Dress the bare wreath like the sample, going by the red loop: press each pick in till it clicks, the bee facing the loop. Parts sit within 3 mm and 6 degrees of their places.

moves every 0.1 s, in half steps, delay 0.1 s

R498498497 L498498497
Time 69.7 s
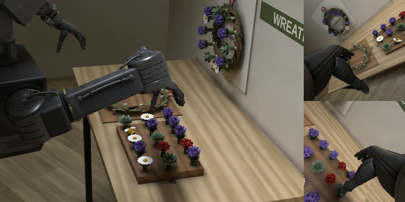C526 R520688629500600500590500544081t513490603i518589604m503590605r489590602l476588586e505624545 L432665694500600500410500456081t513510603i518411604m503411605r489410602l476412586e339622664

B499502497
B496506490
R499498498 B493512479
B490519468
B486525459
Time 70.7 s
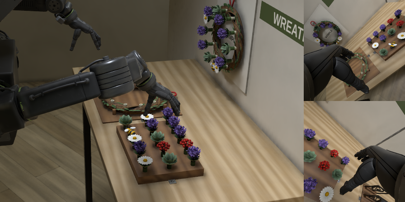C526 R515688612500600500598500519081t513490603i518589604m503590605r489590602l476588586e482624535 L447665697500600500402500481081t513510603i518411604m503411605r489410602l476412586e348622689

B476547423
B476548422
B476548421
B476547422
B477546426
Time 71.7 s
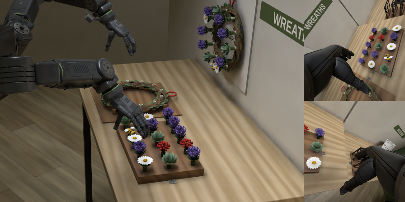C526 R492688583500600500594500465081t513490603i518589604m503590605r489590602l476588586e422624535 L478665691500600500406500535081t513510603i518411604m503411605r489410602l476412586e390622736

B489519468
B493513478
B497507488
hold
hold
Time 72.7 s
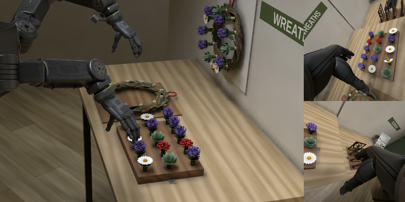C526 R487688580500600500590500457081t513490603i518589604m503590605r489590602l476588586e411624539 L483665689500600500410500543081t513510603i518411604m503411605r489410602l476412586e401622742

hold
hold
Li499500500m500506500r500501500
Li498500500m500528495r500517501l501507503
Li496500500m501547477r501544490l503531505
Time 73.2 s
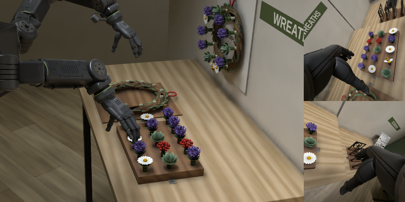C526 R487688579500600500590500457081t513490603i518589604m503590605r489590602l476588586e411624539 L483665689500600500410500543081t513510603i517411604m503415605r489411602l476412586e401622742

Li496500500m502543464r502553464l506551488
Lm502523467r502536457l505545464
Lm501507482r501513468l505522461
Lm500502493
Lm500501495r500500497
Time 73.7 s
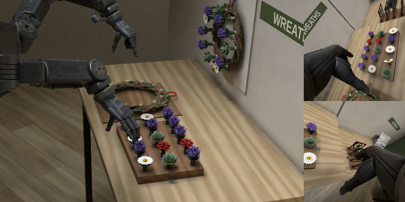C526 R487688580500600500590500457081t513490603i518589604m503590605r489590602l476588586e411624539 L483665689500600500410500543061t513511603i513412604m505463567r491467560l482468555e401622742

R494498499 Lt500498501i500503501m500500496r500499496l500500498
R482498493 L498496494500498500500t500492501i500508501l500500499
R466498485500502500500 L499496488500496500500t500489501i500512501
R440498473500506500500 L502514473500488500500t500488501i500510500
R420498463500508500500e458468457 L504538459500482500500
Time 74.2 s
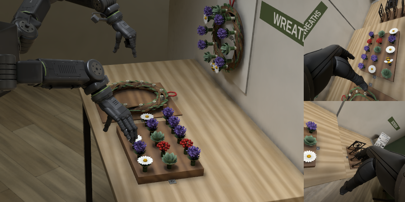C526 R484688578500600500590500456081t513490603i518589604m503590605r489590602l476588586e410624537 L484665688499600500409500542047t513503604i513424607m505463562r491466556l482467550e402622742

R405498456500508500500e448456454 L508568444500472500500i500500499
R399500456500508500500e444458455 L509592436500464500500t500497498i500502499
R411500462501508502500 L511606432499458498500t500499500i500507500
R432500469 L513612430500456497500t500482499i501523497m500500498r500500498l500500498
R457498480500504503500 L511616432500456497500t500498500i499500500m501500500r501500500l501500500
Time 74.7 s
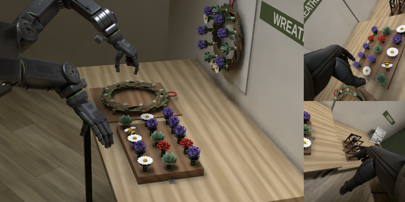C526 R467688570501600500587500451081t513490603i518589604m503590605r489590602l476588586e401617528 L486681676499600500402499521035t513494605i513431605m505463562r491466555l482467550e414626741

L511618434499460498500m500500501r500500501
L510620440499464498500r500500501l500500501
L508624447499470498500
L505628456500478497500
L502628466500484497500
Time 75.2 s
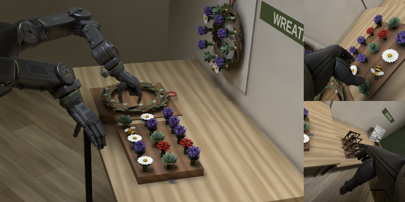C526 R463688569499600500587500450081t513490603i518589604m503590605r489590602l476588586e397616525 L489706664499600499400499496034t513492605i512429605m505463563r492466556l482467550e434651734

L499620478502490499500
L498606487e509560476
L496582495
L496560498
L497534500
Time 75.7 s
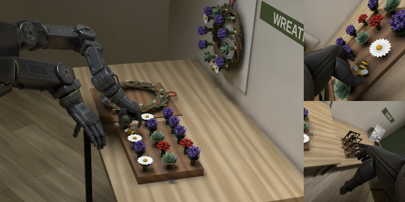C526 R463688568499600500587500450081t513490603i518589604m503590605r489590602l476588586e397616525 L490727661499600500400499490034t513492605i512429605m505463563r492466556l482467550e438667728

hold
L497504500
hold
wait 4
R494498499 L496496498
hold
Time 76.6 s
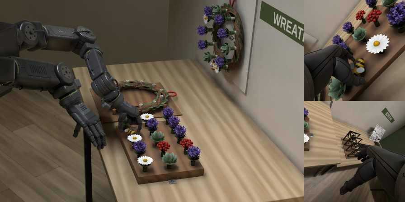C526 R463688568499600500587501450081t513490603i518589604m503590605r489590602l476588586e397616525 L489731661499600500400499490034t513492605i512429605m505463563r492466556l482467550e438669727

hold
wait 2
L498502501t500494500i501506500
L500506503t500489500i501512500
L500506503t500488500i501512500
Lt500489500i500512500
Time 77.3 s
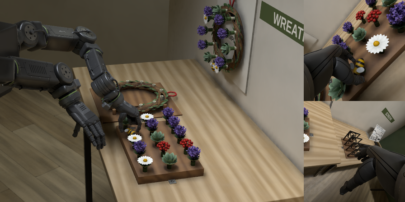C526 R463687568499600500587500450081t513490603i518589604m503590605r489590602l476588586e397615525 L489731661499600500400499490026t513488605i513434605m505463563r492466556l482467550e438669727

Lt500489500i500511500
Lt500498499i500503499m500500499
Lt501494498i501506498m500500497r500500498l500500498
Ll501500498
Lt500491498i500507499m500500497r500500497
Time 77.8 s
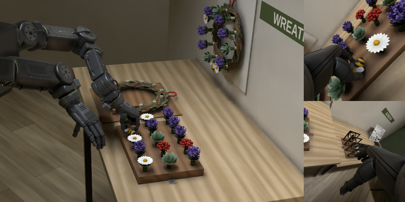C526 R463687568499600500587500450081t513490603i518589604m503590605r489590602l476588586e397615525 L490731661499600500400499490014t513480605i513444605m505463562r492466556l482467550e438669727

Lm500500497l501500498
Lr500500498
Li501507498m500500497r500500498l500500498
hold
Lm500500497r500500498l500500498
hold
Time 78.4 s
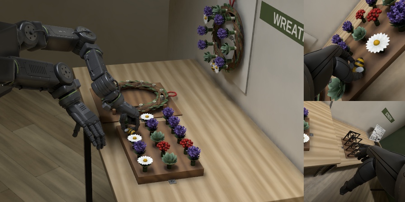C526 R463687568499600500587501450081t513490603i518589604m503590605r489590602l476588586e397615525 L490732661499600500400499490012t512479604i513445605m505463556r492466551l482467546e438669727

L497494500
L497480500
L497460500m500499500r500499499l500499499
L497428502500502500500
L496398508500504500500
L489384528500514500500
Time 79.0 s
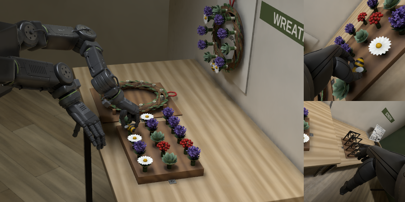C526 R463688569499600500587501450081t513490603i518589604m503590605r489590602l476588586e397615525 L489726661500600500400499490013t512479604i513445605m505463554r492466549l482466544e438666728

L482388549500526500500t501492498r499499499l500499500
L475408566500536500500
L471432574500544500500
L471454574500548500500
L471470572500548500500
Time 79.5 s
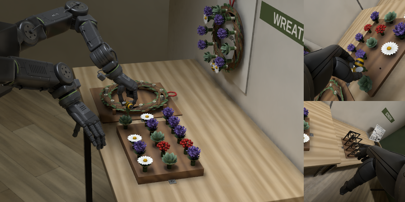C526 R463687569499600500587501450081t513490603i518589604m503590605r489590602l476588586e397615525 L487708669500600500400500505012t513478604i513445605m505462554r491465548l482465544e429642737

L473482570498548501500
L474488569498548501500
L473492568498550501500
L475494566499548498500
L481494562499544496500
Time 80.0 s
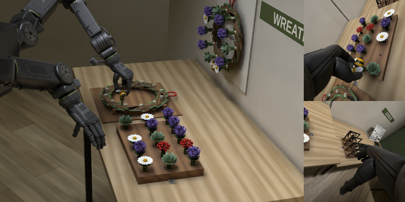C526 R463687568499600500587501450081t513490603i518589604m503590605r489590602l476588586e397616525 L482703684499600500408499538012t513478604i513445605m505462554r491465548l482465544e415616737

L488496551499542496500
L488498544500544497500
L484502542500548500500
L477504550498550501500e548490454
L475506556498550501500e531508484
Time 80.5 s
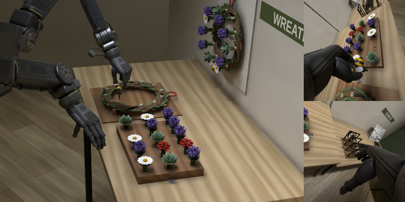C526 R463688568499600500587501450081t513490603i518589604m503590605r489590602l476588586e397616525 L478703696501600501426500567012t513478604i513445605m505462554r491465548l482465544e427594715

L472506559498550501500
L473508558501550502500
L475508556501550502500
L478508557501550502500
L477510560500548500500
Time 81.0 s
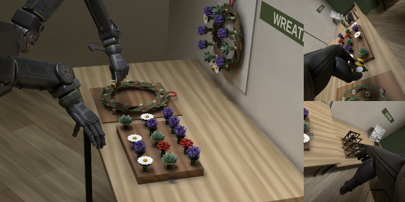C526 R463687569499600500587500450081t513490603i518589604m503590605r489590602l476588586e397615525 L474705708500600500454500589012t513478604i513445605m505462554r491465548l482465544e432597714

L476510561500548500500
L474510562500548500500
L475512564501550502500
L475514564501550502500
L475516566500550500500
